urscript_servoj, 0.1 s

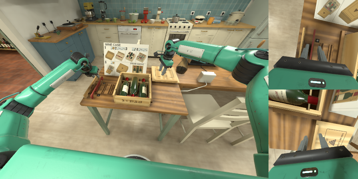R joints 100 22 -107 63 -72 76 -72, 756 -140 145, 5 11 -99, 93 35 8, 40. L joints 55 55 -46 100 -122 86 34, 672 382 117, 43 0 -90, 0 -100 0, 31. Torso joints 574. Base. Head 7 46. Camera 136 10 565, 69 8 -72, 11 -99 0
servoj([1.7536, 0.3784, -1.8718, 1.1044, -1.2630, 1.3332, -1.2595]) # right
rq_move(162) # right
servoj([0.9615, 0.9602, -0.8008, 1.7490, -2.1240, 1.4957, 0.5850]) # left
rq_move(183) # left
set_torso([0.574])
set_base([0.000, 0.000, 0.0000])
set_head([0.1135, 0.8041])

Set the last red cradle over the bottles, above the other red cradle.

servoj([1.7036, 0.4125, -1.8661, 1.0089, -1.2004, 1.3253, -1.1833]) # right
servoj([0.9601, 0.9595, -0.8027, 1.7481, -2.1267, 1.4962, 0.5870]) # left
set_base([0.000, 0.000, -0.0002])
